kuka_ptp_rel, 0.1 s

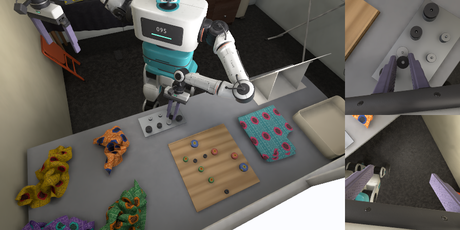R joints -12 131 32 96 -49 98 -155, 385 -356 424, 0 0 -100, 0 -100 0, 128. L joints 76 40 -112 139 -145 84 104, 337 130 54, 40 -3 -92, -7 -100 0, 27. Torso joints 383. Base. Camera 858 283 954, -50 -14 -85, -34 94 5

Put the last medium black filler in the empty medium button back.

L: PTP_REL {A1 0.53, A2 0.21, A3 0.65, A4 -1.54, A5 1.12, A6 -1.27, A7 -1.46}
L: GRIP(20.8)
